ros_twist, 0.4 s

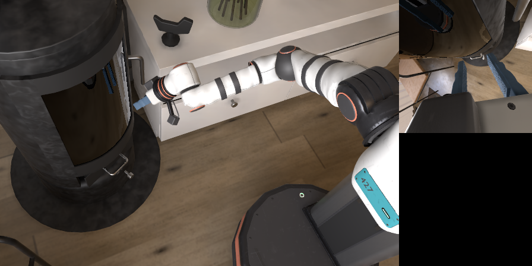R 419 -548 593, 52 -32 -79, -80 -50 -33, 43. Camera 589 57 1530, -28 -42 -87, -91 40 10

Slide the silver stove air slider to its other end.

twist: {linear: {x: 0.096, y: 0.101, z: -0.016}, angular: {x: 0.06, y: -0.47, z: -0.26}}
gripper: {position: 0.047}
